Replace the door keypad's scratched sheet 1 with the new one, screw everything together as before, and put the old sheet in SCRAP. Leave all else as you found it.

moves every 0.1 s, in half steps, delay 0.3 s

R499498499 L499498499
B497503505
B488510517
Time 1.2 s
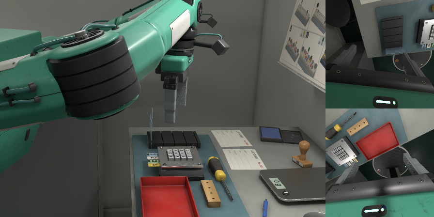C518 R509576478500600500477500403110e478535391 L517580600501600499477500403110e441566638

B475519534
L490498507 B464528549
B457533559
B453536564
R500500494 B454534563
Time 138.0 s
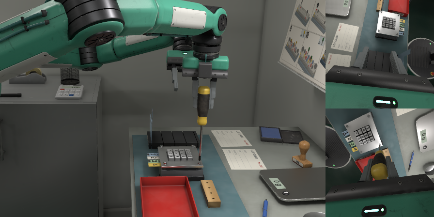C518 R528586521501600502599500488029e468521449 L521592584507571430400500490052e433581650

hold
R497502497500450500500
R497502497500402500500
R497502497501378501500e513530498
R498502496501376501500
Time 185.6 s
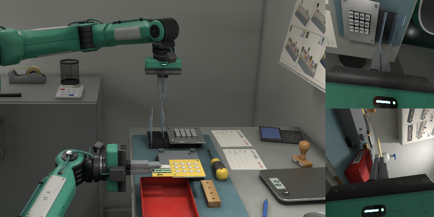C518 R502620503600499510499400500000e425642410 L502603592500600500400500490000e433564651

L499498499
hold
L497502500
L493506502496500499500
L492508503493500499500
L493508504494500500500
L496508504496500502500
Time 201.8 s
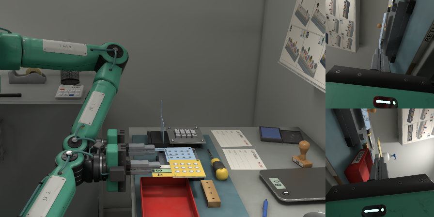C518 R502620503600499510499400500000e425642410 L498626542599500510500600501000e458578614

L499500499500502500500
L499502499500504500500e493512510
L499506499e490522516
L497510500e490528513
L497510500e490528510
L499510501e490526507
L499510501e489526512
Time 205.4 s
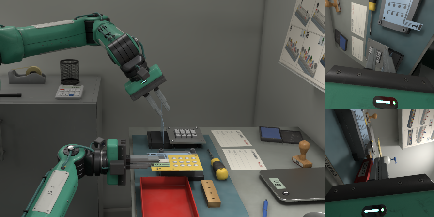C518 R501621513600499509499400500000e428645420 L506602560549587507414550487016e442556641

R495498531 L535510547486436526500
R494498530 L528514543489432520500
R494500530 L522518538492430514500e507508490
R495500528e508502530 L515522531495430509500
R495498531e508500530 L508524527496430504500
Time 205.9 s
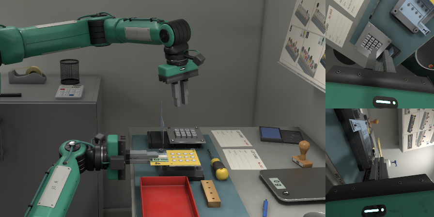C518 R500621522600499509499400500000e429647430 L518602574508600503423508437016e447557635

R496498530e506498531 L502528524497428500500
R495500528e504504531 L499530521499432499500
R495502526e503502528 L498526517501438499500
R496506521 L498518514501450499500
R497510511 L497512509501466499500
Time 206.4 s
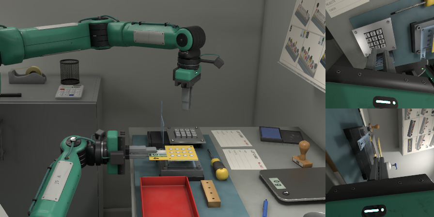C518 R500621530600499509499400500000e430648438 L522609582500600500476500403016e446560636

R496514504 L499506504500480500500
R497512500
R499512499 L499498499
R499510499
R499508499
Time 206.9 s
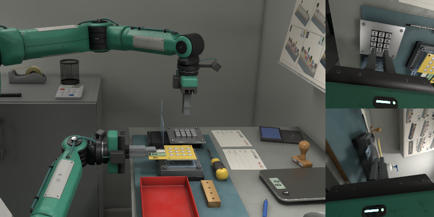C518 R499624534600499509499400500000e429649441 L522613585500600500510500401016e446561637

R499508499
R499508499
R499508499
R499508499501500501500
hold
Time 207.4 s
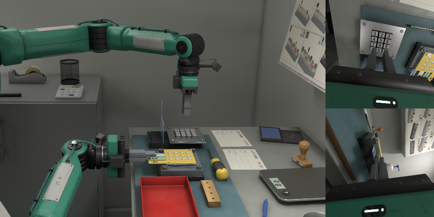C518 R499627534600499509499400500000e429650440 L522613585500600500510500401016e446561637

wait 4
L497498497
hold
hold
hold
R497498500500500500516 L499512499500500500540
L499530499500500500540
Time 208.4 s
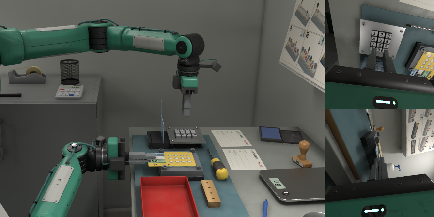C518 R499628534600499509500400500000e428650440 L521613585500600500510500400016e446561637

L499540499500498500540
L500542497501498499525
R486498498 L500540497501500499500
R472498495 L499536499
R459496494 L499532499
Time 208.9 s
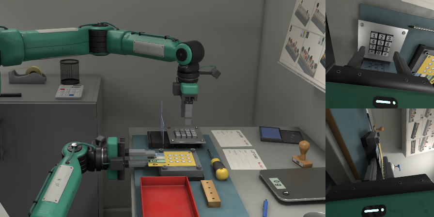C518 R499628534600500509500400500016e428650440 L522621585500600501511501401075e446565637

R453492494500502500500e486508500 L499528499
R456476497500512500500e489508526 L499514499
R466456501500520500500
R476440505500528500500 L497498500
R483434506500532500500
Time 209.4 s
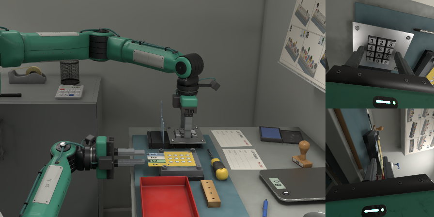C518 R490628533600500508500400500016e425652440 L522629585500600501510501401075e446569637

R487430507500532500500
R489434506501530499500e498494592
R489448503501526499500e479500580
R492462500500518500500e468506563
R496478499500510500500e477504536
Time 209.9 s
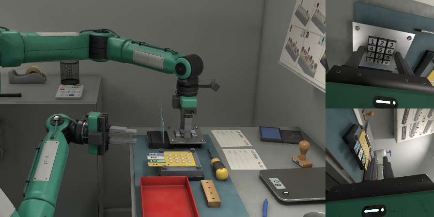C518 R485612535598500482500400500016e424653459 L522629585500600501510501401075e446569637

hold
hold
hold
hold
hold
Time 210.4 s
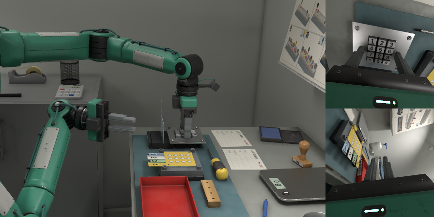C518 R484605536596500471500400500016e419653473 L522629585500600501510501401075e446569637

hold
R498498496
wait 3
L499498499500500500494
L500498497
L500498497500500500494
hold
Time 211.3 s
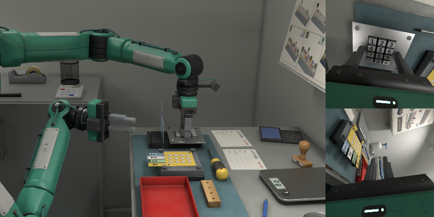C518 R484605535596500471500400500016e419653473 L522629585500600501510501401075e446569637

hold
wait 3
L499498499500500500497
L499500499
L499504499
L497504497
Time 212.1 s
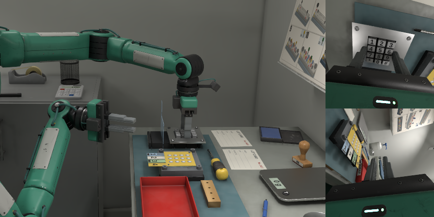C518 R484605535596500471500400500016e419653473 L522629585500600501510501401061e446569637

L497504497
hold
hold
L499502499500500500460
L499502499500500500460
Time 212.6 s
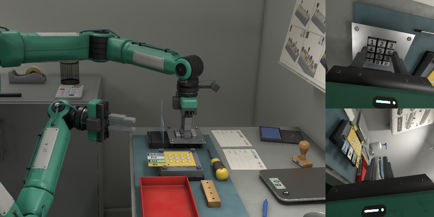C518 R484605535596500471500400500016e419653473 L522630585500600500510500401059e446570637

L499502499501500501490
L499502499501500501490
L499502499501500499490
hold
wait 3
L499492499
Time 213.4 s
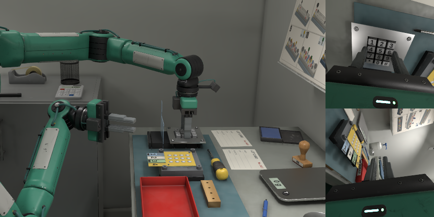C518 R484605535596500471500400500016e419653473 L522630585500600500510500401058e446570637

L497480497
L498464493
L498456484
L499454472
Re501500501 L502456460e519478474
L504468440e527482463
L504482424e534492450
